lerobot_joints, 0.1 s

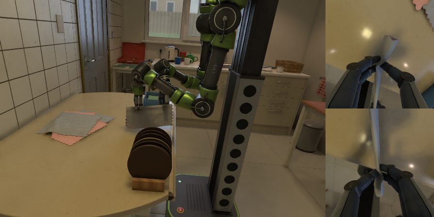R joints -33 -8 125 41 -106 114, 313 11 923, 0 0 -100, 42 -91 0, 0, tips 0 -8 146, 12 6 147, -12 7 147. L joints -13 0 118 31 -90 135, 458 78 922, 0 0 -100, 41 -91 0, 0, tips 0 7 146, 12 -6 147, -12 -7 147. Torso joints 656. Base. Camera 273 1120 1342, 4 -93 -36, -100 -6 6
{"right_j1.pos": -32.7, "right_j2.pos": -7.6, "right_j3.pos": 125.2, "right_j4.pos": 41.5, "right_j5.pos": -105.8, "right_j6.pos": 113.7, "right_grip.pos": 0, "right_thumb_x.pos": 0.0, "right_thumb_y.pos": -8.0, "right_thumb_z.pos": 145.8, "right_index_x.pos": 11.5, "right_index_y.pos": 6.1, "right_index_z.pos": 147.0, "right_middle_x.pos": -11.5, "right_middle_y.pos": 6.9, "right_middle_z.pos": 146.9, "left_j1.pos": -12.8, "left_j2.pos": -0.4, "left_j3.pos": 117.6, "left_j4.pos": 30.7, "left_j5.pos": -90.4, "left_j6.pos": 134.8, "left_grip.pos": 0, "left_thumb_x.pos": 0.0, "left_thumb_y.pos": 7.4, "left_thumb_z.pos": 146.0, "left_index_x.pos": 11.5, "left_index_y.pos": -5.8, "left_index_z.pos": 146.9, "left_middle_x.pos": -11.5, "left_middle_y.pos": -7.1, "left_middle_z.pos": 147.4, "t1.pos": 656.4, "forward.pos": 0.0, "left.pos": 0.0, "turn_left.pos": 0.0}

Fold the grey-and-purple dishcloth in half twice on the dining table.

{"right_j1.pos": -30.2, "right_j2.pos": -8.7, "right_j3.pos": 123.5, "right_j4.pos": 41.6, "right_j5.pos": -105.3, "right_j6.pos": 110.0, "right_grip.pos": 0, "right_thumb_x.pos": 0.0, "right_thumb_y.pos": 16.9, "right_thumb_z.pos": 131.6, "right_index_x.pos": 11.5, "right_index_y.pos": -12.9, "right_index_z.pos": 137.0, "right_middle_x.pos": -11.5, "right_middle_y.pos": -12.2, "right_middle_z.pos": 137.4, "left_j1.pos": -14.5, "left_j2.pos": 0.1, "left_j3.pos": 114.4, "left_j4.pos": 29.9, "left_j5.pos": -87.2, "left_j6.pos": 134.7, "left_grip.pos": 0, "left_thumb_x.pos": 0.0, "left_thumb_y.pos": -17.2, "left_thumb_z.pos": 131.8, "left_index_x.pos": 11.5, "left_index_y.pos": 13.5, "left_index_z.pos": 136.9, "left_middle_x.pos": -11.5, "left_middle_y.pos": 14.0, "left_middle_z.pos": 137.0, "t1.pos": 656.4, "forward.pos": -0.2, "left.pos": 0.0, "turn_left.pos": 0.0}
